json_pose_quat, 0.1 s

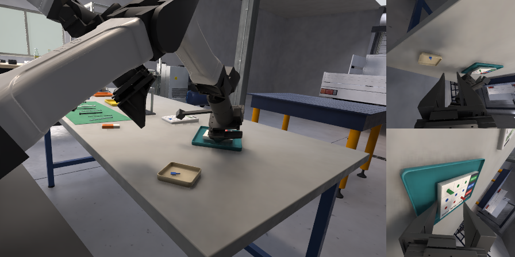R 699 -123 37, 72 15 -68, 59 39 71, 60. L 397 -107 106, 58 -36 -73, 54 84 1, 28. Camera 84 -553 241, 73 64 -26, 68 -73 9
{"right": {"position": [0.699, -0.123, 0.037], "rotation": [0.291, 0.481, 0.781, 0.274], "gripper": 0.060}, "left": {"position": [0.397, -0.107, 0.106], "rotation": [0.353, 0.262, 0.893, -0.097], "gripper": 0.028}}

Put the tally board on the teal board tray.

{"right": {"position": [0.690, -0.130, 0.037], "rotation": [0.289, 0.482, 0.781, 0.274]}, "left": {"rotation": [0.354, 0.262, 0.893, -0.097]}}
